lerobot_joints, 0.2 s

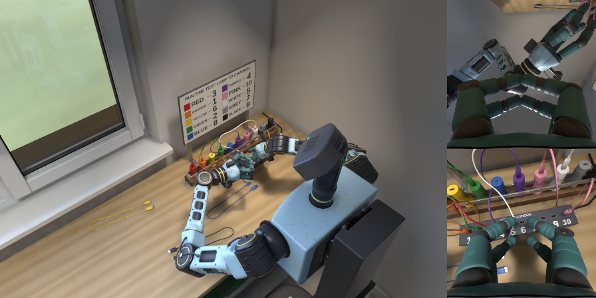R joints 33 48 -43 122 24 -85 151, 535 -217 117, 66 -8 -75, -16 -99 -4, 17, tips 19 -16 131, 19 17 131, -19 16 131, -19 -17 131. L joints 42 24 -51 92 125 -55 -164, 431 -100 219, -20 -98 -3, 98 -20 0, 0, tips 19 6 108, 19 -7 109, -19 -7 108, -19 6 108. Torso joints 678. Base. Camera -286 624 1294, 56 -44 -70, -64 -77 -2
{"right_j1.pos": 33.0, "right_j2.pos": 47.6, "right_j3.pos": -42.7, "right_j4.pos": 122.1, "right_j5.pos": 23.5, "right_j6.pos": -84.7, "right_j7.pos": 151.2, "right_grip.pos": 15, "right_thumb_x.pos": 18.5, "right_thumb_y.pos": -16.2, "right_thumb_z.pos": 131.3, "right_index_x.pos": 18.6, "right_index_y.pos": 16.5, "right_index_z.pos": 130.7, "right_middle_x.pos": -18.6, "right_middle_y.pos": 16.4, "right_middle_z.pos": 130.7, "right_ring_x.pos": -18.6, "right_ring_y.pos": -16.6, "right_ring_z.pos": 130.6, "left_j1.pos": 41.6, "left_j2.pos": 23.9, "left_j3.pos": -51.4, "left_j4.pos": 92.2, "left_j5.pos": 125.5, "left_j6.pos": -54.6, "left_j7.pos": -164.3, "left_grip.pos": 0, "left_thumb_x.pos": 18.6, "left_thumb_y.pos": 6.3, "left_thumb_z.pos": 108.3, "left_index_x.pos": 18.6, "left_index_y.pos": -6.8, "left_index_z.pos": 108.5, "left_middle_x.pos": -18.6, "left_middle_y.pos": -7.0, "left_middle_z.pos": 108.4, "left_ring_x.pos": -18.6, "left_ring_y.pos": 6.1, "left_ring_z.pos": 108.4, "t1.pos": 677.7, "forward.pos": 0.0, "left.pos": 0.0, "turn_left.pos": 0.0}

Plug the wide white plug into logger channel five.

{"right_j1.pos": 31.6, "right_j2.pos": 48.1, "right_j3.pos": -40.4, "right_j4.pos": 115.1, "right_j5.pos": 30.1, "right_j6.pos": -71.8, "right_j7.pos": 144.8, "right_grip.pos": 15, "right_thumb_x.pos": 18.5, "right_thumb_y.pos": -16.7, "right_thumb_z.pos": 131.1, "right_index_x.pos": 18.6, "right_index_y.pos": 16.7, "right_index_z.pos": 130.7, "right_middle_x.pos": -18.6, "right_middle_y.pos": 16.6, "right_middle_z.pos": 130.7, "right_ring_x.pos": -18.6, "right_ring_y.pos": -17.0, "right_ring_z.pos": 130.6, "left_j1.pos": 41.7, "left_j2.pos": 23.9, "left_j3.pos": -51.4, "left_j4.pos": 92.2, "left_j5.pos": 125.5, "left_j6.pos": -54.6, "left_j7.pos": -164.4, "left_grip.pos": 0, "left_thumb_x.pos": 18.6, "left_thumb_y.pos": 5.2, "left_thumb_z.pos": 107.8, "left_index_x.pos": 18.6, "left_index_y.pos": -4.8, "left_index_z.pos": 107.2, "left_middle_x.pos": -18.6, "left_middle_y.pos": -5.6, "left_middle_z.pos": 107.2, "left_ring_x.pos": -18.6, "left_ring_y.pos": 4.7, "left_ring_z.pos": 107.3, "t1.pos": 677.7, "forward.pos": 0.1, "left.pos": 0.1, "turn_left.pos": 0.0}
